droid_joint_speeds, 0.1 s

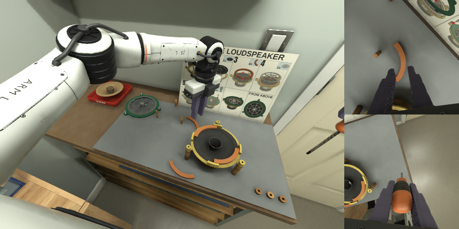R joints 141 51 -117 98 -58 101 71, 416 -286 292, 0 0 -100, -48 -88 0, 29. L joints 100 3 -108 56 -71 82 -81, 562 22 81, -1 0 -100, 75 -66 0, 26. Torso joints 384. Base. Head 15 45. Camera 149 21 476, 68 18 -71, 26 -97 0

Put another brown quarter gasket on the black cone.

[0.00, 0.00, 0.00, -0.01, 0.00, 0.00, 0.00, 0.85, -0.08, -0.02, -0.01, -0.08, -0.06, -0.04, -0.38, 0.80, -0.001, 0.000, 0.000, 0.00, 0.00, 0.00]
